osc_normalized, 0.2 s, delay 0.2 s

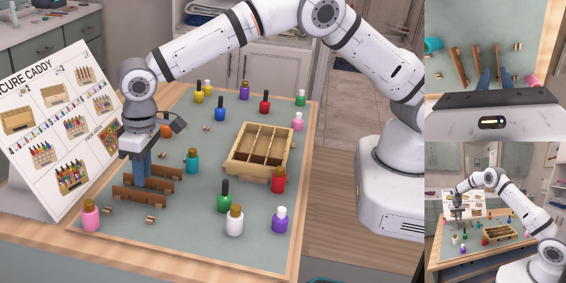R 650 332 77, -1 0 -100, 1 100 0, 24. Base. Camera 336 1026 601, 20 -84 -50, -97 -25 4

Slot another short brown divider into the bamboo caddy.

[0.000, 0.000, 0.000, 0.000, 0.000, 0.000, 0.56, 0.000, 0.000, 0.000]
